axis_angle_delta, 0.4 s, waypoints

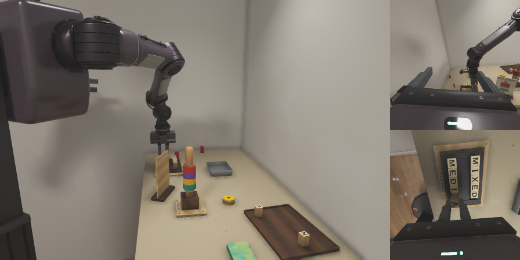R 566 -55 74, 0 -1 -100, 58 -81 0, 19. L 451 218 399, 70 -71 -7, -70 -67 -24, 110. Base. Camera -397 -720 475, 86 45 -23, 46 -89 0

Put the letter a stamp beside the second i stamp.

right position: 0.0 0.0 -0.4; rotation: 0.15 -0.46 -0.87 0.6; gripper: 0.0
left position: 0.0 0.1 -0.1; rotation: 0.06 -0.99 0.09 0.1
base: 0.0 0.0 0.0
